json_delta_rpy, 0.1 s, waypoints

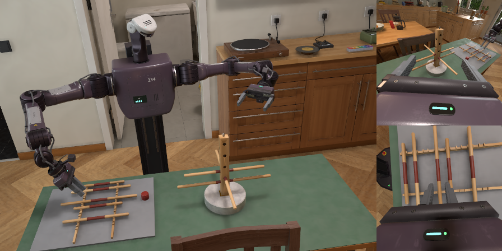R 497 -333 846, 5 51 -86, 100 -10 0, 26. L 430 427 1080, 70 -68 -23, -69 -72 0, 110. Base. Camera 1688 -64 1732, -87 14 -48, 20 98 -7

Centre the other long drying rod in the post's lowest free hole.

{"right": {"position": {"x": 1.1, "y": 8.5, "z": -19.5}}, "left": {"position": {"x": -0.2, "y": 0.1, "z": 0.1}, "rotation": {"roll": 0.4, "pitch": -0.3, "yaw": 0.0}}, "base": {"forward": -0.2, "left": -0.1, "turn_left": 0.0}}
